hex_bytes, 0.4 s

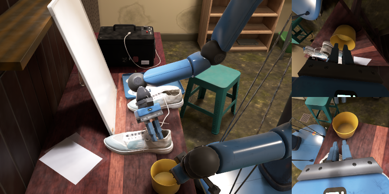R 50 704 689, 35 70 -62, -88 1 -48, 15. L 114 695 524, -16 85 50, -82 17 -55, 16. Base. Camera 825, 1 60 80, 100 -1 0

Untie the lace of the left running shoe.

800800800800800800D5D800800800800800800D3C973998530
